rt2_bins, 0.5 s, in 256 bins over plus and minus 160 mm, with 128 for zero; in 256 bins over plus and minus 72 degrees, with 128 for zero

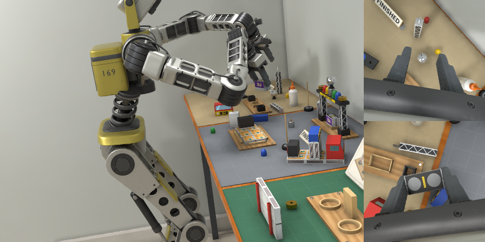R 481 12 135, 40 21 -89, 46 -89 0, 52. L 563 232 180, 47 33 -82, 57 -82 0, 41. Base. Camera 73 -1685 542, 5 96 -29, 99 -9 -14

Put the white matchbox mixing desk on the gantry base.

0 114 205 97 128 128 100 139 158 162 105 128 128 128 160 128 128 128
